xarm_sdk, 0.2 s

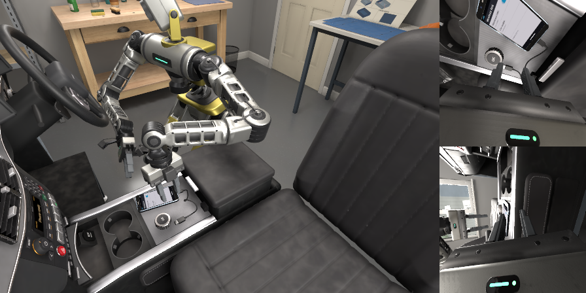R 428 151 91, 48 81 -33, 14 -44 -89, 30. L 415 375 146, 2 17 -99, -99 12 0, 40. Base. Camera 685 804 751, -58 -50 -65, -66 75 2
right.set_servo_cartesian([428.5, 150.8, 91.5, -110.3, -19.0, -23.9])
right.set_gripper_position(232)
left.set_servo_cartesian([415.4, 374.6, 145.6, -180.0, 9.9, -96.9])
left.set_gripper_position(307)
base.move(0.0, 0.0, 0.0)

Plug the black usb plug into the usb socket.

right.set_servo_cartesian([428.6, 151.1, 91.2, -110.3, -19.0, -23.8])
left.set_servo_cartesian([422.2, 388.9, 145.5, -180.2, 9.1, -119.6])
base.move(0.3, 0.0, 0.0)
